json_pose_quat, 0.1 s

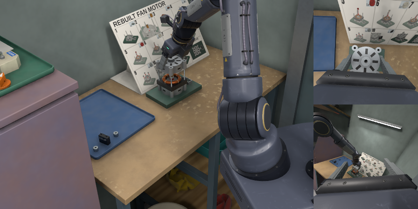R 349 -122 489, 55 83 -7, 78 -48 39, 110. L 569 250 143, 39 20 -90, 47 -88 0, 82. Base. Camera -668 588 857, 80 -18 -58, -25 -97 -5
{"right": {"position": [0.349, -0.122, 0.489], "rotation": [0.197, -0.560, -0.470, -0.653], "gripper": 0.110}, "left": {"position": [0.569, 0.250, 0.143], "rotation": [0.052, -0.946, -0.234, -0.219], "gripper": 0.082}, "base": [0.000, 0.000, 0.000]}

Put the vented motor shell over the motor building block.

{"right": {"position": [0.349, -0.121, 0.489]}, "left": {"position": [0.569, 0.251, 0.137], "gripper": 0.072}}
